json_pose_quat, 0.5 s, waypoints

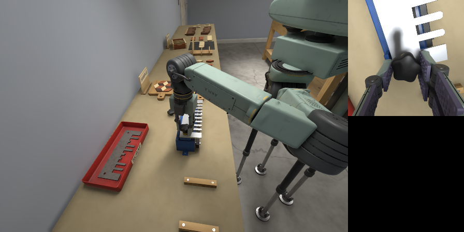R 612 -64 130, 0 0 -100, -71 70 0, 36. Base. Camera 776 344 565, -22 -73 -65, -93 36 -8
{"arm": {"position": [0.612, -0.064, 0.130], "rotation": [0.001, 0.385, -0.923, 0.000], "gripper": 0.036}, "base": [0.000, 0.000, 0.000]}

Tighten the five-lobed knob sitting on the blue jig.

{"arm": {"position": [0.610, -0.064, 0.130], "rotation": [0.001, 0.377, -0.926, 0.000], "gripper": 0.052}}
